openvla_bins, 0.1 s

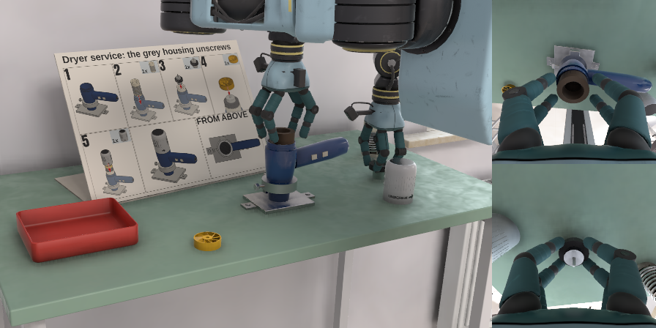R 286 -3 1432, -3 95 32, -31 -31 90, 25, tips 19 -21 130, 19 21 130, -19 21 130, -19 -21 131. L 67 -61 1247, -3 95 31, 83 -16 54, 51, tips 18 34 131, 19 -34 131, -19 -34 131, -19 33 131. Base. Camera 477, 3 -95 -32

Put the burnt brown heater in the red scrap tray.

128 128 128 128 128 128 24 128 127 128 128 130 129 128 131 129 128 125 129 128 128 128 128 128 128 102 128 124 128 128 133 129 128 132 129 128 122 129 128 128 128
